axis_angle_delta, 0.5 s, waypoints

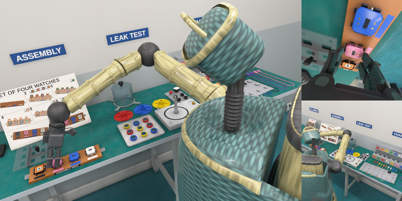R 730 227 826, 19 34 -92, -87 50 1, 52. Base. Camera -85 486 1459, 56 -67 -49, -80 -59 -11

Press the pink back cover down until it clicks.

position: 0.0 0.1 0.8
base: 0.0 0.0 0.0
